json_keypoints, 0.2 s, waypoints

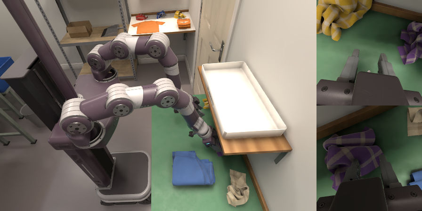R 643 -111 806, 60 -12 -79, -20 -98 0, 42. L 582 95 852, 65 2 -76, 4 -100 0, 41. Base. Camera 372 -583 1653, -4 68 -73, 100 -2 -7
{"right": {"points": [571.1, -96.5, 901.1, 649.1, -81.1, 806.1, 636.6, -141.4, 806.1]}, "left": {"points": [504.6, 92.1, 944.0, 583.3, 64.4, 852.5, 580.8, 125.7, 852.3]}, "base": [0.0, 0.0, 0.000]}

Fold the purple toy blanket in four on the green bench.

{"right": {"points": [582.6, -106.4, 880.4, 659.7, -88.3, 785.2, 649.4, -149.1, 785.2]}, "left": {"points": [504.1, 92.3, 943.5, 582.6, 64.0, 852.0, 580.5, 125.4, 851.8]}, "base": [-0.1, -0.2, 0.000]}
